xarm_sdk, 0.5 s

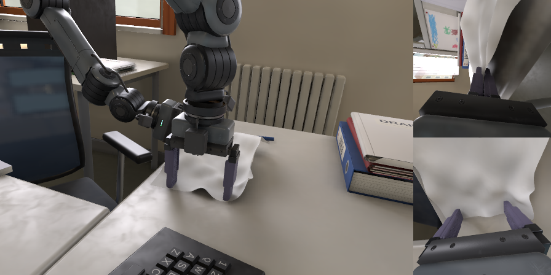R 520 -81 13, 0 1 -100, 99 -12 0, 94. L 489 147 19, 97 0 -26, -26 1 -97, 6. Base. Camera 599 -557 291, -14 92 -36, 98 18 7
right.set_servo_cartesian([520.3, -80.6, 13.0, 180.0, -0.3, 83.1])
right.set_gripper_position(846)
left.set_servo_cartesian([489.1, 146.7, 19.0, -104.9, 0.3, -90.3])
left.set_gripper_position(56)
base.move(0.0, 0.0, 0.0)

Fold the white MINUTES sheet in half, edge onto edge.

right.set_servo_cartesian([519.3, -82.7, 24.0, 179.6, -0.7, 82.6])
right.set_gripper_position(773)
left.set_servo_cartesian([488.3, 147.2, 18.9, -104.9, 0.3, -90.4])
left.set_gripper_position(0)
base.move(-0.1, -0.1, 0.0)
